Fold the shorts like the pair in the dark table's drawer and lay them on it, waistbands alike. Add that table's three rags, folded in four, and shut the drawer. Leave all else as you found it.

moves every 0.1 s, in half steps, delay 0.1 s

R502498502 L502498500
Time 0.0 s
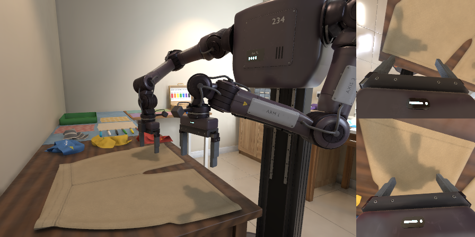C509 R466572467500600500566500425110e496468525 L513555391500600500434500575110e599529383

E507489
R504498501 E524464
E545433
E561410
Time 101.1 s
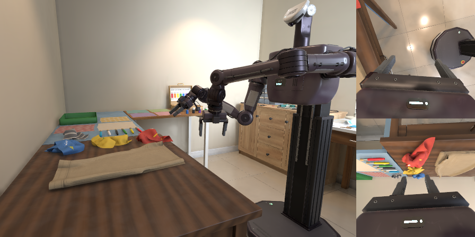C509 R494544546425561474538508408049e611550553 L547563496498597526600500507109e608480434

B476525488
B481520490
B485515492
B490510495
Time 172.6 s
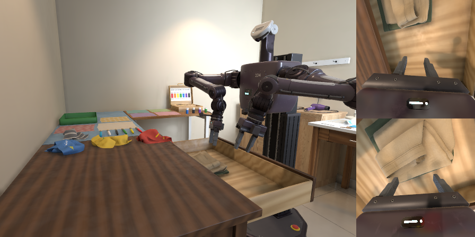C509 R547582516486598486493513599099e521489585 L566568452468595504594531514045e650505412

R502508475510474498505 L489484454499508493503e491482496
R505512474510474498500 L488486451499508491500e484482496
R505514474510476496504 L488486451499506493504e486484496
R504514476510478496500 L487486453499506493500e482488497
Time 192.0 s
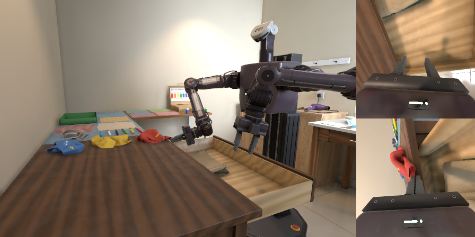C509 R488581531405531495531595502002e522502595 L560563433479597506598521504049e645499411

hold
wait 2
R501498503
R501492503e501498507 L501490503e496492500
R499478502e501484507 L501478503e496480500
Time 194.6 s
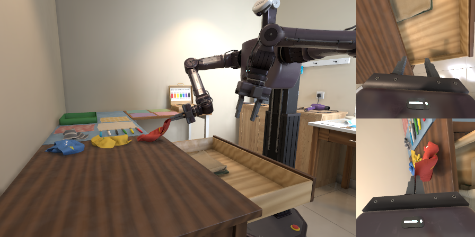C509 R488549531405531495531595502002e522469596 L560531433479598506598521504049e645466410

hold
hold
R500490500503496497500
R498482499507492494500
R494474498512486492500
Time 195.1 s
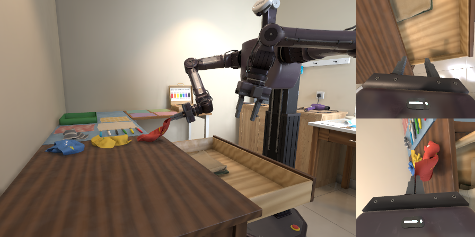C509 R488547531406533493533594506002e522469599 L560531433479597506598521504049e646466410

R493470495515482489500
R492466492516480487500
R493464491518478488500
R493462491520476489500
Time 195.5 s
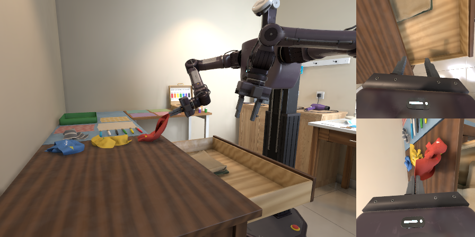C509 R486540528411543484539589523002e527471615 L560531433479597506598521504049e646466410

R493464491521476487500
R492464492519478486500e536556543
R493464495518478488500e525544519
R494464493520478489500
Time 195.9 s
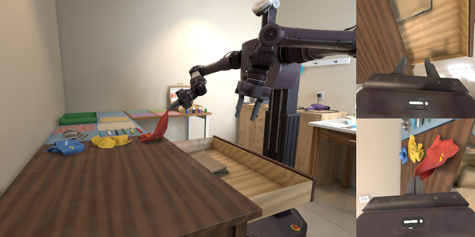C509 R484532526420555476541580544002e534482626 L560531433479598506598521504049e645466410

R496468494521478487500
R498468495521478487500
R502470496521478487500
R503470497520478489500 L503498503502500501500
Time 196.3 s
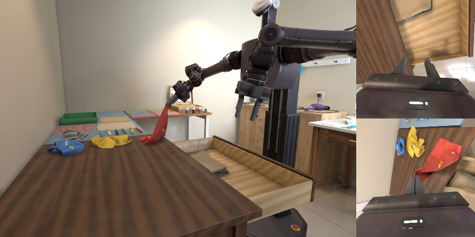C509 R484525525431567472539566564002e533485621 L560531433479597506598521504049e645466410

R505472498519476491500 L503498503504498502500
R506472496518474494500 L503498503508496501500
R506472496516472498500 L501500507513494501500
R507472494513470499500 L502502510514492502500
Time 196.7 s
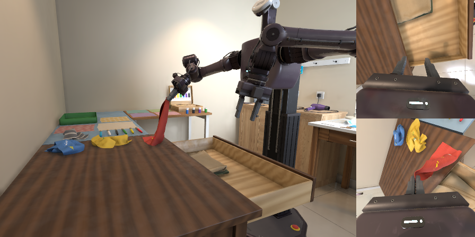C509 R485519523440574468526555579002e531482619 L560531434478597513597521509049e647466411

R507474494513470499500e493474501 L504502510514492502503
R507474494513470499500e491464501 L504504510514494502500
R507476494513470499500e491462501 L504506510514494502500
R507476494513470499500e491460496 L505508513514494502500
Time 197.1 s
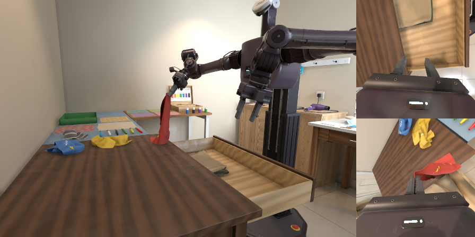C509 R486514522448577464509548587002e529474619 L561532435476595521596521516049e651465411

R507476494513470499500e491460496 L505508515514492502500
R509476495513470499500e492462492 L505508515514492502500
R509476493513472499500e490464492 L506510516514494502500
R509478493513472499500e492460484 L506512516514494502500
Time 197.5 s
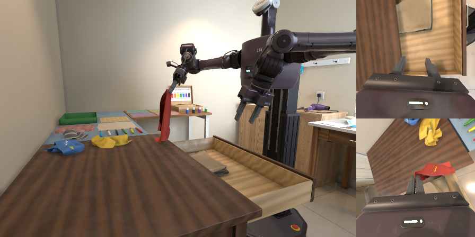C509 R487509520457582461489538592002e527466618 L562535438473591531595520523052e654465412

R509478493513470499500e493464486 L506512516514492502500
R507478494513470499500e492462484 L506512518514492502500
R509480495513470499500e493458480 L504510517514494504500
R509480493513470499500e494458478 L504510517514494504500
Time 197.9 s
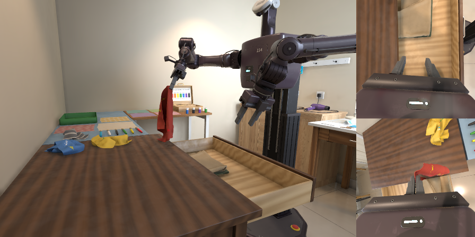C509 R489505518467586462468528591002e526457616 L563538442470587539593518531052e657465412

R509480493513472499500e495460476 L504512517513492501503
R509482495513470499500e496462474 L504514517513492501500
R509484495513470499500e497460475 L502512516514494502500
R509484495513472499500e499456471 L502510516514494502500
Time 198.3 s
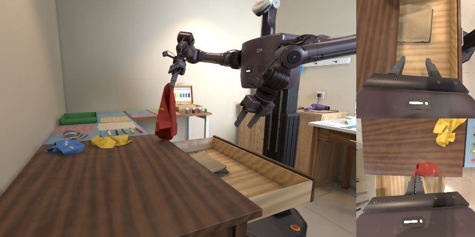C509 R491501516476590464448519583002e526448611 L563541445467582546591516538055e659465413

R509484495513472499500e500458470 L500512515514494502500
R510484496513470499500e501462468 L500512515514492502500
R509486495513470499500e503460467 L497510516514492502500
R509486495508470501500e507464479 L496510516514494504500
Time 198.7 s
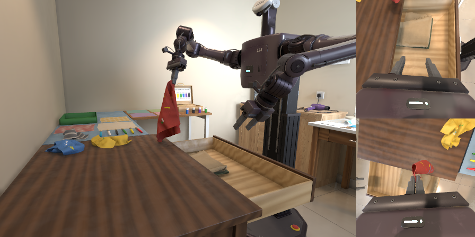C509 R492498514484594470431511571002e526438605 L562544448463576553589512544055e660465413

R509484493501468503500e508470492 L495508517515494506500
R514486493498466504500e509474499 L495508517516494509500
R517486496498468504500e509476499 L495508517516492509500
R519486497498468504500e506484500 L495510517515492506500
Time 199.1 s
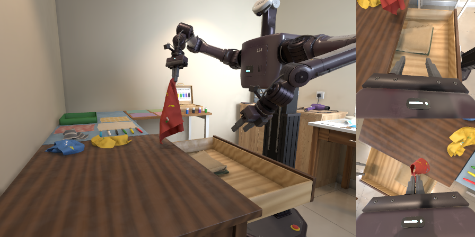C509 R495495512490594467415509552002e528432605 L561546451457567560586511550055e661465413

R521486496497468503500e504492502 L493510517515494506500
R523488497497468503500 L492510518515494506500
R523488497498468504500 L492510518515492506500
R527488498498468504500 L491508520516494509500
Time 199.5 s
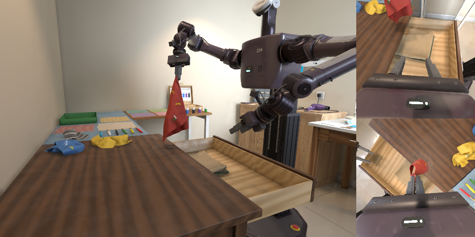C509 R499493511496593464405507529002e529430606 L559549455450557565583508556055e660467413

R531488498498466504500 L491508520516494509500
R531488498498468504500 L493510521515492506500
R530490500499468502500 L494512519515492506500
R532490501499468502500 L491510520514494508500
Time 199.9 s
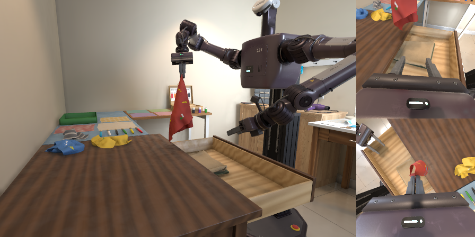C509 R506490510503593463400505504002e530429607 L557551459444546569579506561055e659471413

R532492501498468504500 L491510522514494508500
R535492500497466503500 L491510522517492507500
R535492500497468503500 L493510521517494507500
R534492501498470504500 L491510520515494506500
